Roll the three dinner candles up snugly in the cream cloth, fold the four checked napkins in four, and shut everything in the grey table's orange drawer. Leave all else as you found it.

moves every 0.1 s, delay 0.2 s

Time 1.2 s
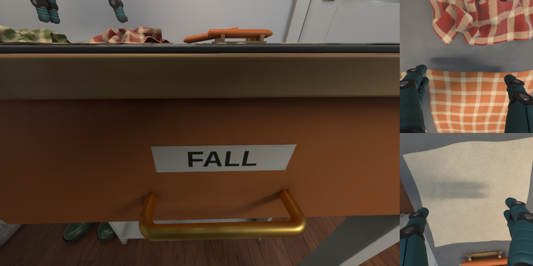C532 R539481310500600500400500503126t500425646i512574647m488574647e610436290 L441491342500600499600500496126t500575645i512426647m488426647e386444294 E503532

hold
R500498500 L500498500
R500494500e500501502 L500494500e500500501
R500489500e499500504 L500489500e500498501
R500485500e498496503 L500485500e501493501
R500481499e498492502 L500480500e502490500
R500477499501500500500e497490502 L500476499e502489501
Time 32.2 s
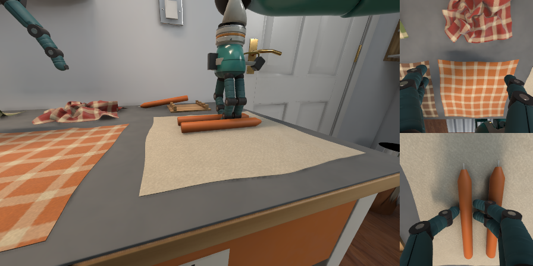C520 R516520331500600500525500403022t500479645i512519646m488519646e589465311 L418492317500600499598500520126t500575645i512426647m488426647e378463262 E488520

Rt500499500i500501500
Ri500501500
hold
hold
R500498500
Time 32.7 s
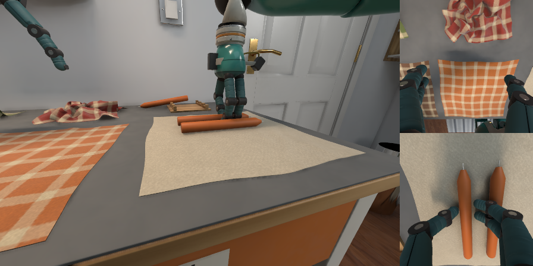C520 R516520331500600500525500403025t500478645i512520646m488521646e589465311 L418492317500600499598500520126t500575645i512426647m488426647e378463262 E488520

R500495500
R500491500
R500487500
R500487500
R500489500
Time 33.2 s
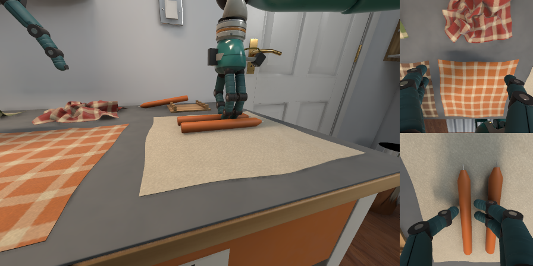C520 R516518330499600500525500403025t500478645i512520646m488521646e589464311 L418492317500600499598500520126t500575645i512426647m488426647e378463262 E488520

R499493499t500491500i500509500m500509500
R499496498t500483500i500518500m500517500
R497498496t500476500i500524500m500523500
R496499495m500518500
R495499493t500490500
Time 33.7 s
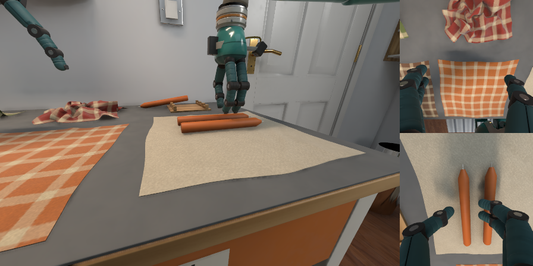C520 R516513330500600500525500403048t500467645i512532647m488532647e589461311 L418492317500600499598500520126t500575645i512426647m488426647e378463262 E488520

R494499492
R494499492
R494500492
R495500493
R497500495
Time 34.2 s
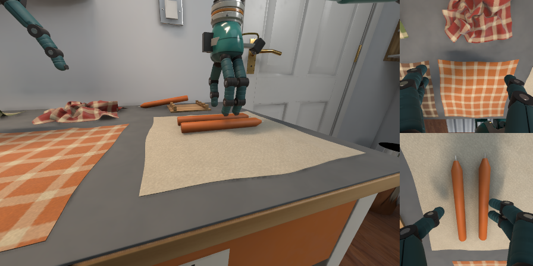C520 R513513326500600500525500403075t500453645i512546646m488546647e587461311 L418492317500600499598500520126t500575645i512426647m488426647e378463262 E488520

R498500496
R499501497
R500502498
R501503499
R501503499
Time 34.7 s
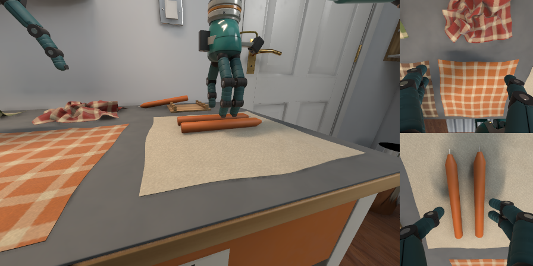C520 R511513324500600500525500403076t500453645i512546646m488546647e586462312 L418492317500600499598500520126t500575645i512426647m488426647e378463262 E488520

R500504499
R500505500
R500507500
R500508500
R500510500
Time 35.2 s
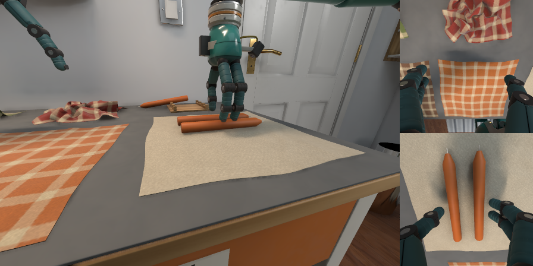C520 R511515323500600500525500403076t500453645i512546646m488546647e586463312 L418492317500600499598500520126t500575645i512426647m488426647e378463262 E488520

R500510500
R500508500
R500505500
hold
hold
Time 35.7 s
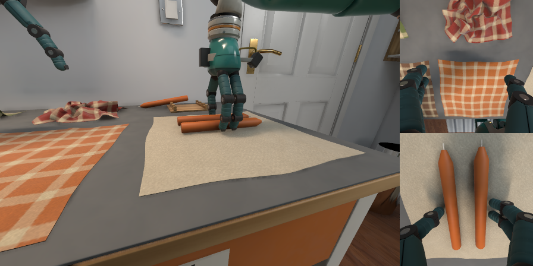C520 R511520323500600500525500403076t500453645i512546646m488546647e586465312 L418492317500600499598500520126t500575645i512426647m488426647e378463262 E488520

Rt500501500i500499500
Rt500504500i500497500m500497500
Rt500502500i500498500m500498500
Rt500504500i500496500m500496500
Rt500502500
Rt500503500
Rt500503500i500497500m500497500
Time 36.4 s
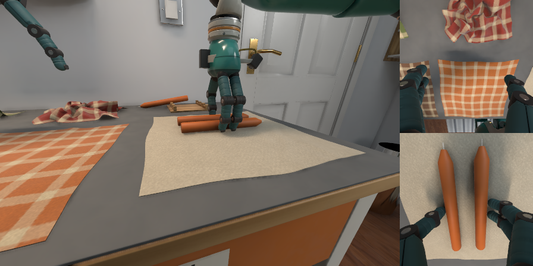C520 R511520323500600500525500403072t500455645i512544646m488544647e586465312 L418492317500600499598500520126t500575645i512426647m488426647e378463262 E488520

R500499500t500503500
Rt500503500i500497500m500497500
R500499500t500503500
R500499500t500507500i500495500m500495500
R500498500t500501500i500499500m500499500
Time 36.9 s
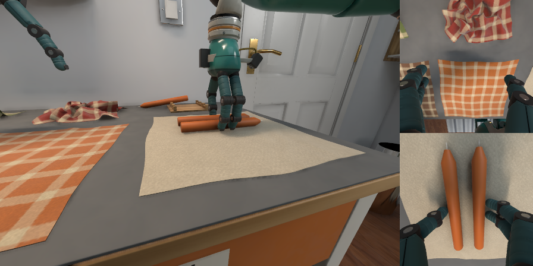C520 R511520323500600500525500403063t500460645i512540646m488540647e586465312 L418492317500600499598500520126t500575645i512426647m488426647e378463262 E488520

Rt500504500i500496500m500496500
R500499500t500501500i500497500m500497500
R500499500t500503500i500498500m500498500
R500498500t500507498i500495499m500495499
Rt500504500i500495500m500495500
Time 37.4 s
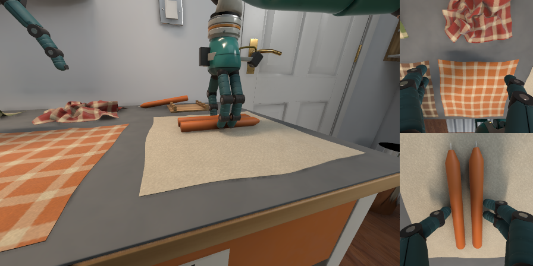C520 R511519323500600500525500403054t500465646i512535646m488536647e586465312 L418492317500600499598500520126t500575645i512426647m488426647e378463262 E488520

R500499500t500500501i500499500m500499500
R500499500t500502500i500498500m500498500
Rt500508498i500495499m500495499
R500499500t500512497i500492499m500491499
Rt500500501i500500501m500499500
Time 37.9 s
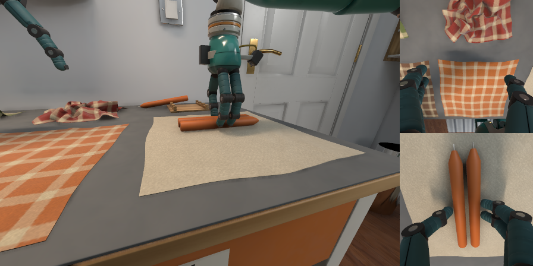C520 R511518323500600500525500403046t500469646i512532646m488532647e586465312 L418492317500600499598500520126t500575645i512426647m488426647e378463262 E488520

Rt500500501i500500501m500499500
Rt500494502m500501501
Rt500495501
R500500500t500492501i500503500m500503501 L500500501t500496500i500504500m500504500
R500499500t500495500m500503500 L503501504501497499500t500488500i500512500m500512500
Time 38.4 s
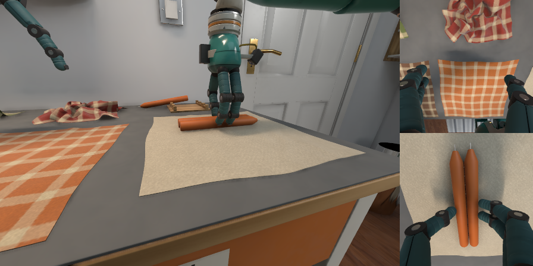C520 R511518323500600500525500403037t500474645i512528647m488528646e586464312 L418492317500600499598500520126t500575645i512426647m488426647e378463262 E488520

Rt500498500 L506502507501495499500t500488500i500512500m500512500e501495501
R500498500e499495500 L507502509501493499500t500490500i500511500m500511500e502491502
R500496500 L508501511502492498500t500493500i500511500m500511500e503490503
R500493501 L509502512502491497500t500495500i500511500m500511500e503491503
R501490501 L510503512502491498500t500495500i500511500m500511500e504491504
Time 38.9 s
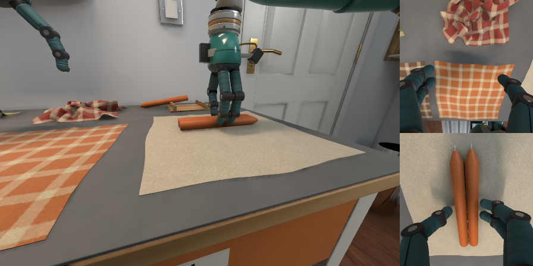C520 R511517323500600500525500403046t500467646i512531647m488531647e586463312 L420493320502600500596498526106t500562646i512439647m488439647e379461263 E488520

R501486502 L511503513502490498500t500494500i500511500m500511500e505491505
R502484502 L511503515502489497500t500492500i500511500m500511500
R502485502 L512503516502489497500t500492500i500511500m500511500
R502487503t500503500i500497500m500497500 L512504516502489497500t500491500i500512500m500512500
R504491505t500504499 L513503516502488497500t500491500i500512500m500512500
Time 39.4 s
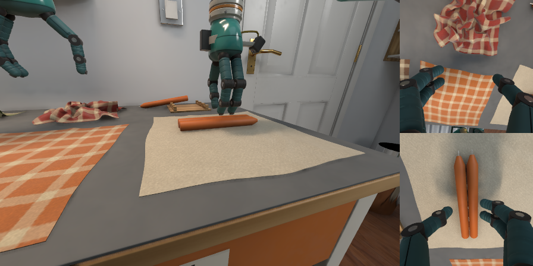C520 R512512324500600500525500403046t500468646i512531647m488531647e587460312 L425494327506600504590493544080t500553646i512456647m488456647e381457266 E488520

R506494507t500503500 L514504517503487497500t500491500i500512500m500512500
R510495510t500504499i500497499m500497499 L514504518503487497500t500491500i500511500m500511500
R512495513t500501500i500499500m500499500 L514504518502487497500t500489500i500506500m500506500
R515496515t500499500 L515503518502486497500t500488500i500504500m500504500
R517496517m500501500 L515504519503486496500t500487500
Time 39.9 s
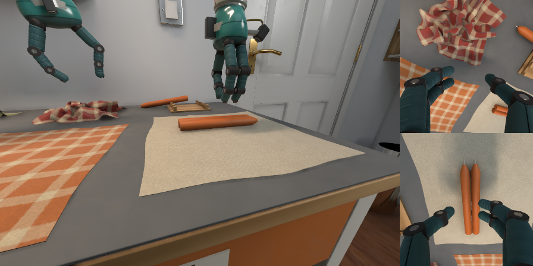C520 R515507327500600500525500403039t500471645i512528646m488528646e588458311 L433496336510599510577486563050t500540646i512473647m488473647e387459271 E488520

R519496518t500499500i500501500 L514504519503486496500t500494498i500506498m500506498
R519496519 L514504518503486497500t500496500i500501500m500501500
R520497520 L515504518503486497500t500498500
R520497520 L515504519503486497500
R520497519 L515504519503486497500i500499500m500499500
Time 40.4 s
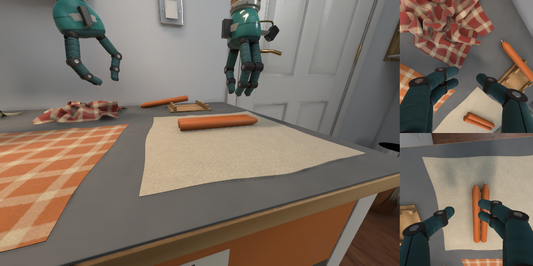C520 R524504337499600500525500403040t500471645i512528646m488528646e594458308 L441498347512598517557479580030t500526645i512479646m488479646e393461277 E488520

R518498518 L515504518503486497500
R516499516 L515504518503487497500
R515498514e505497497 L514504518502487496500
R512498511e503494498 L514503518502487496500
R508498508e500498499 L514503517503487497500
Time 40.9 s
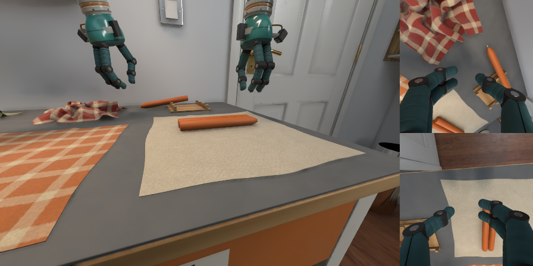C520 R534503347499600500525500403040t500471645i512528646m488528646e597457306 L449501357512596525533472590029t500524646i512478647m488478647e401462282 E488520

R505499505 L514503517503488497500
L513504516502488497500
L512504515502488498500
L512503514502489498500
L511503514502490498500
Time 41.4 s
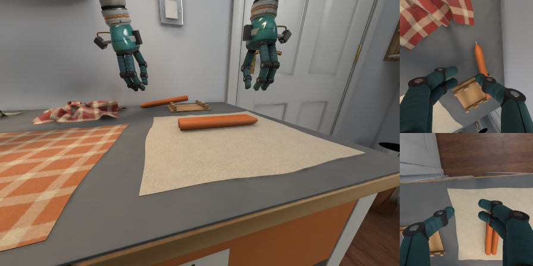C520 R538502350500600500525500403040t500471645i512528646m488528646e598456305 L456502365512594531511468594030t500524646i512477647m488477647e410463287 E488520

L510503513502491498500
L510502512502491498500
L509502511502492498500
L508502509502493498500
L507502508501494498500
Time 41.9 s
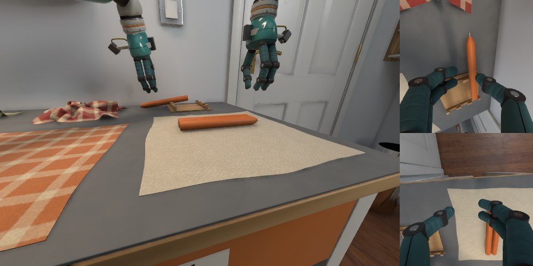C520 R538502350500600500525500403040t500471645i512528646m488528646e598456305 L463504374508593536489465593030t500524646i512477647m488477647e419464290 E488520

L506501508501494499500
L505501506501495499500
L503501503
hold
hold
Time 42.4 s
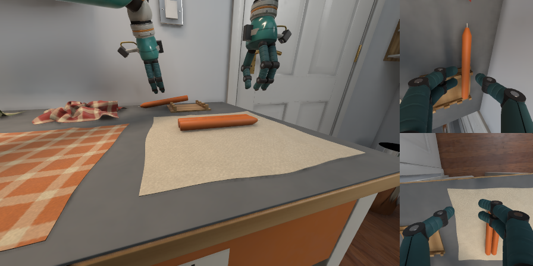C520 R538502350500600500525500403040t500471645i512528646m488528646e598456305 L467505378507592539478463590030t500524646i512477647m488477647e424464292 E488520

L499503501t500499500i500501500m500501500
L499507503
L500511504
L501512504
L500512505
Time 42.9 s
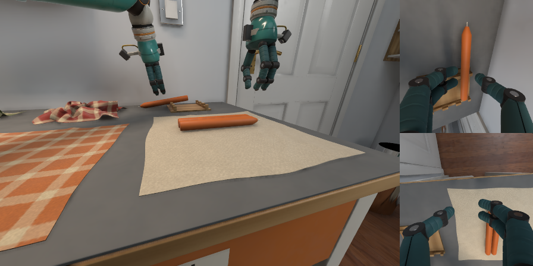C520 R538502350500600500525500403040t500471645i512528646m488528646e598456305 L467507379507592539477463590028t500523646i512478647m488478647e425464292 E488520

L500512505
L500513505
L501513505
L501512504
L500510503
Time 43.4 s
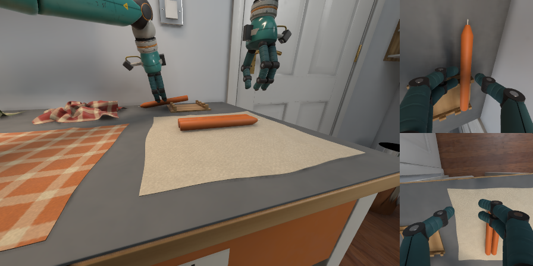C520 R538502350500600500525500403040t500471645i512528646m488528646e598456305 L467514382507592539477463590028t500523646i512478647m488478647e428467293 E488520

L499507503
L500504502
hold
hold
Lt500495500i500504500m500504500
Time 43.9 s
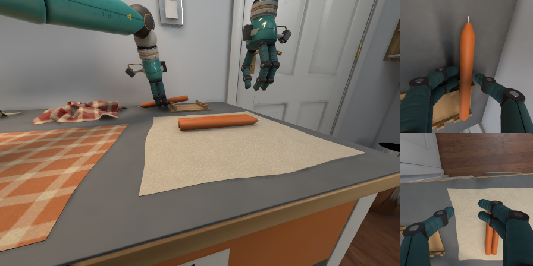C520 R538502350500600500525500403040t500471645i512528646m488528646e598456305 L467518383507592539477463590028t500523646i512478647m488478647e430469293 E488520

Li500505500m500505500
L500500500t500494500i500505500m500505500
Lt500495500i500505500m500505500
Lt500499500i500505500m500505500
Lt500496498i500503499m500503499
Lt500491496i500505497m500505497
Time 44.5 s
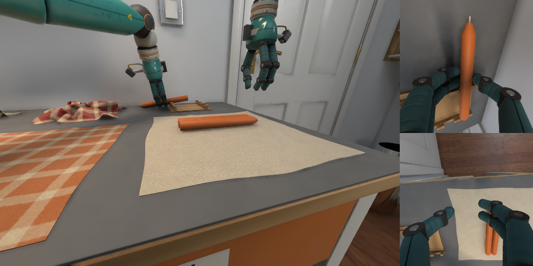C520 R538502350500600500525500403040t500471645i512528646m488528646e598456305 L467518383507592539477463590018t500518646i512483647m488483647e430469293 E488520

Lt500487495i500507497m500507497
hold
Lt500489496m500508497
Li500508497
hold
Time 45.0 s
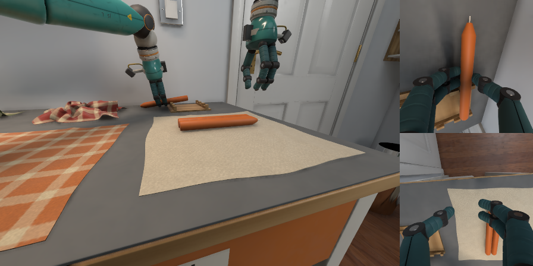C520 R538502350500600500525500403040t500471645i512528646m488528646e598456305 L467518383507592539477463590016t500517645i512484646m488484646e430469293 E488520

hold
hold
L500496499
L500491498499500501500
L500487498499500502500
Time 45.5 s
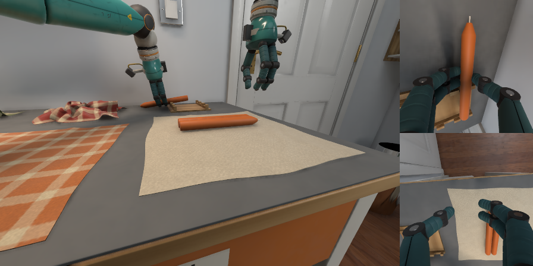C520 R538502350500600500525500403040t500471645i512528646m488528646e598456305 L467518383507592539477463590016t500517645i512484646m488484646e430469293 E488520

L500486497499500502500
L500486496499500502500
L501487495498500502500
L504490492497500502500
L507491488497500502500
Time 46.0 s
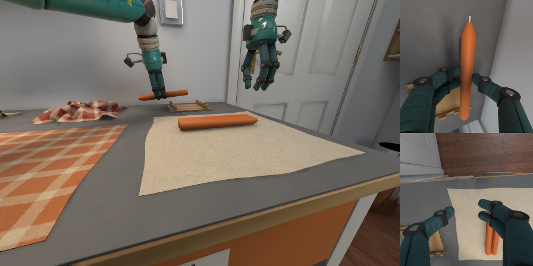C520 R538502350500600500525500403040t500471645i512528646m488528646e598456305 L467511381504593538478464591016t500517645i512484646m488484646e431466293 E488520

L512491481496499503500
L516491475494499503500
L520492470493499502500
L523492467492499501500
L524493466492499501500
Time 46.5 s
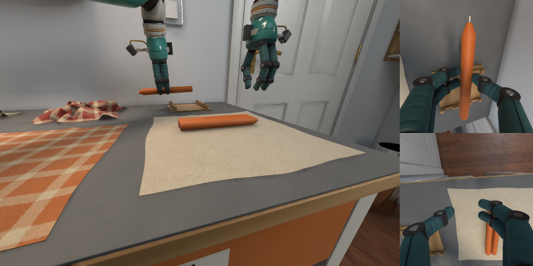C520 R538502350500600500525500403040t500471645i512528646m488528646e598456305 L473506371499595530479471593016t500517645i512484646m488484646e431462293 E488520

L524495467493499501500
L523497469493499500500
L523498471494499500500
L522500473495499500500
L522502474495499499500
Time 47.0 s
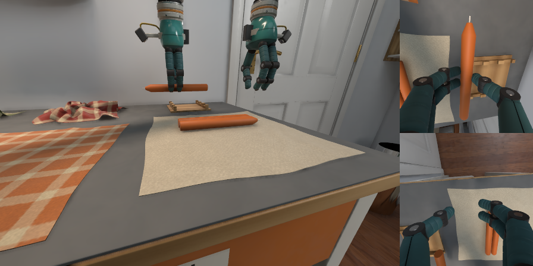C520 R538502350500600500525500403040t500471645i512528646m488528646e598456305 L485503353497598517478483596016t500517645i512484646m488484646e433460293 E488520

L521504476495499499500
L523506476495500498500
L523507476495500498500
L523508476496499499500
L523508478496500499500e508497500
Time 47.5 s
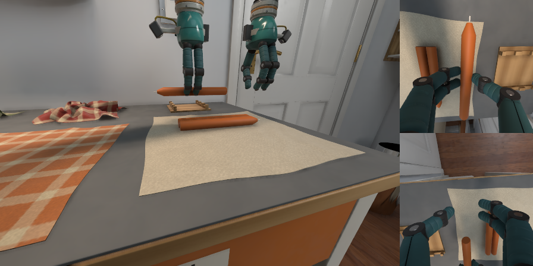C520 R538502350500600500525500403040t500471645i512528646m488528646e598456305 L497505339498600509476491597016t500517645i512484646m488484646e436462294 E488520

L521508480496500499500e508494500
L518507482497499499500
L517507483497499499500
L514506486
L511504490498500499500
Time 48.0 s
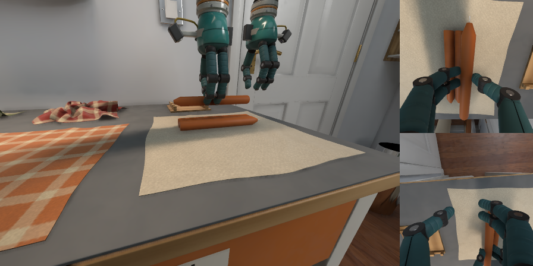C520 R538502350500600500525500403040t500471645i512528646m488528646e598456305 L508510327500600502475498597016t500517645i512484646m488484646e441462294 E488520

L506502495
hold
hold
L499501499
L498503499
L498504499
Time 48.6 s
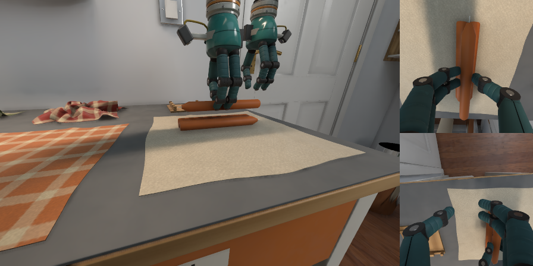C520 R538502350500600500525500403040t500471645i512528646m488528646e598456305 L512511323501600500475501597016t500517645i512484646m488484646e444464294 E488520

L498505499500501500500
L499504499
L499504499
L499504500
L500503500
